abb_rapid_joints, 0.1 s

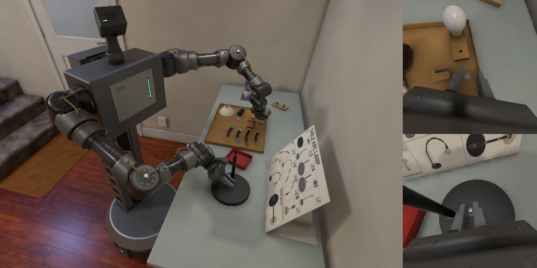R joints 62 1 -88 86 -44 -62 -62, 571 101 42, 66 26 -71, 37 -93 0, 17. L joints 93 59 -130 80 -66 -23 -158, 472 671 46, 2 54 -84, 100 -5 0, 31. Torso joints 709. Base. Camera 858 -532 863, -46 64 -62, 81 59 0
T_ROB_R: MoveAbsJ [62.0,1.2,-88.4,85.7,-44.3,-62.2,-61.6], vmax, fine, tool0;
T_ROB_R: g_MoveTo 16.5;
T_ROB_L: MoveAbsJ [93.3,58.7,-129.7,80.2,-66.0,-23.1,-157.8], vmax, fine, tool0;
T_ROB_L: g_MoveTo 31.3;
Set_torso [709.4];
Set_base [0.0,0.0,0.0];

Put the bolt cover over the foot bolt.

T_ROB_R: MoveAbsJ [62.0,1.1,-88.5,85.4,-44.1,-62.0,-61.7], vmax, fine, tool0;
T_ROB_R: g_MoveTo 16.7;
T_ROB_L: MoveAbsJ [92.9,58.8,-129.8,80.1,-65.2,-23.2,-158.2], vmax, fine, tool0;
